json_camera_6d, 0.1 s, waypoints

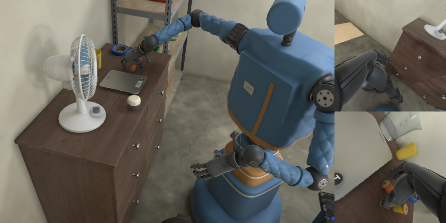R -198 -258 1656, -3 48 88, -100 -6 0, 74, tips 17 1 124, 27 90 125, 6 94 124, -13 40 67. L 157 200 1167, -28 2 96, 80 -55 24, 96, tips 17 13 122, 29 -106 123, 6 -107 125, -18 -107 121. Camera 1722, 7 -76 -64
{"right": {"position": [-0.198, -0.258, 1.656], "rotation": [-0.049, 0.878, -0.477, -0.998, -0.057, -0.003], "gripper": 0.074, "thumb": [0.017, 0.001, 0.124], "index": [0.027, 0.090, 0.125], "middle": [0.006, 0.094, 0.124], "ring": [-0.013, 0.040, 0.067]}, "left": {"position": [0.157, 0.200, 1.167], "rotation": [-0.534, -0.833, -0.142, 0.797, -0.553, 0.243], "gripper": 0.096, "thumb": [0.017, 0.013, 0.122], "index": [0.029, -0.106, 0.123], "middle": [0.006, -0.107, 0.125], "ring": [-0.018, -0.107, 0.121]}}

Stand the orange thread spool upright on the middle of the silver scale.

{"right": {"position": [-0.199, -0.258, 1.656], "rotation": [-0.085, 0.915, -0.394, -0.996, -0.090, 0.004], "gripper": 0.063, "thumb": [0.017, 0.006, 0.124], "index": [0.026, 0.083, 0.125], "middle": [0.006, 0.087, 0.124], "ring": [-0.013, 0.040, 0.067]}, "left": {"position": [0.158, 0.201, 1.166], "rotation": [-0.534, -0.833, -0.143, 0.797, -0.552, 0.244], "gripper": 0.096, "thumb": [0.017, 0.013, 0.122], "index": [0.029, -0.106, 0.124], "middle": [0.006, -0.107, 0.125], "ring": [-0.018, -0.107, 0.121]}}
